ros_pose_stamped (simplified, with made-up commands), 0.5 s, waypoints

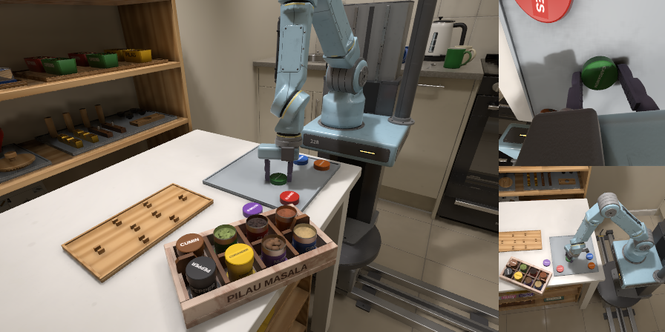R 484 -1 23, 12 5 -99, 42 -91 0, 47. Base. Camera 1078 299 400, -72 -52 -46, -56 82 -3
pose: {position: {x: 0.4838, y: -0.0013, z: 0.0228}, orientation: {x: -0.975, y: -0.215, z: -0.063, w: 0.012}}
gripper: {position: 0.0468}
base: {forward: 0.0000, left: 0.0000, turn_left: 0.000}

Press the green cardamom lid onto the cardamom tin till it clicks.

pose: {position: {x: 0.4844, y: -0.0008, z: 0.0268}, orientation: {x: -0.975, y: -0.214, z: -0.063, w: 0.012}}
gripper: {position: 0.0367}
